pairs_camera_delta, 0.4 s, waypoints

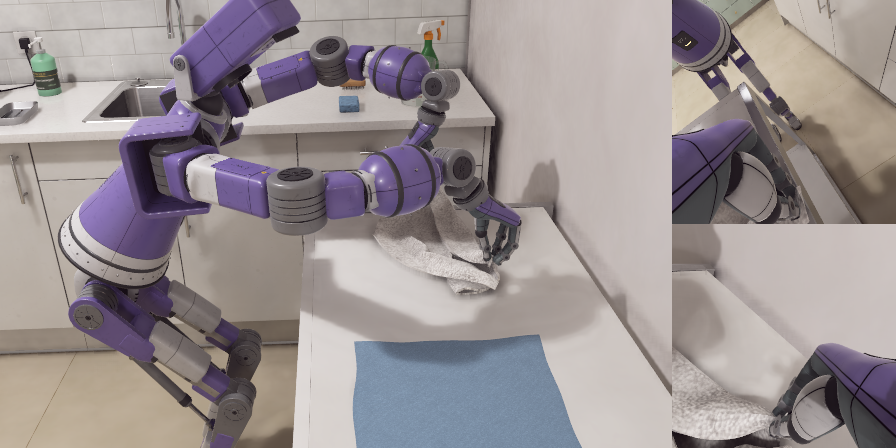R 304 56 1315, 2 90 45, 98 -10 16, 0, tips 15 37 126, 19 52 126, 3 49 126, -13 47 122. L 216 -119 1626, 40 81 42, 92 -36 -17, 2, tips 14 -32 126, 19 -48 125, 3 -49 126, -13 -46 122. Camera 712, -3 -89 -45

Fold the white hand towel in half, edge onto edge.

R: position x=-8 y=-35 z=-18 thumb thumb_x=+3 thumb_y=+24 thumb_z=-9 index index_x=+1 index_y=-13 index_z=-5 middle middle_x=+2 middle_y=-7 middle_z=-4 ring ring_x=+0 ring_y=+1 ring_z=+0 | L: position x=+0 y=+0 z=+0 grip=-2 thumb thumb_x=+3 thumb_y=-25 thumb_z=-8 index index_x=+0 index_y=+12 index_z=-5 middle middle_x=+2 middle_y=+9 middle_z=-5
